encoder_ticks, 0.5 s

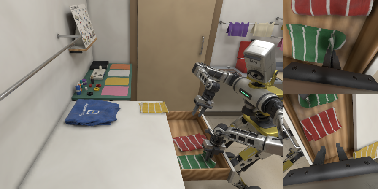R joints 107 9 -93 96 88 -90 3, 440 26 859, 32 -4 -95, 94 -12 32, 35. L joints 88 58 -99 109 79 -74 -45, 448 254 706, 15 -1 -99, -98 13 -15, 4. Torso joints 219. Base. Camera 960 928 1526, -15 -87 -48, -99 16 2
3264,2155,994,3138,3049,1027,2084,35,3045,2710,926,3284,2949,1201,1536,4,219,0,0,2048

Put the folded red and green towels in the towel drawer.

3250,2155,992,3140,3050,1032,2091,35,3044,2719,927,3294,2953,1200,1535,19,219,0,0,2048
